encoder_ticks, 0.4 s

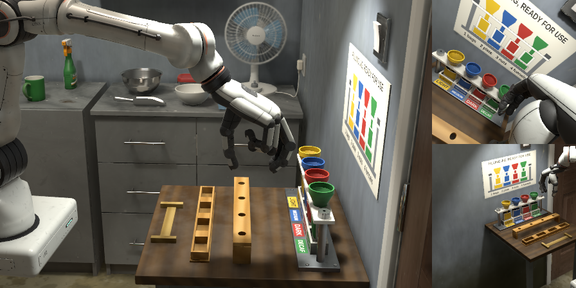R joints 11 9 90 1 53 -37, 691 -56 220, 1 2 -100, 100 9 1, 65, tips 21 23 177, 34 110 178, 9 110 178, -14 57 94, -30 55 84. Torso joints 375. Base. Camera 754 -1206 694, -12 93 -35, 99 13 1
2169,2152,3075,2056,2649,1632,65,21,23,177,34,110,178,9,110,178,-14,57,94,-30,55,84,375,0,0,2048

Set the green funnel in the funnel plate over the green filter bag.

done
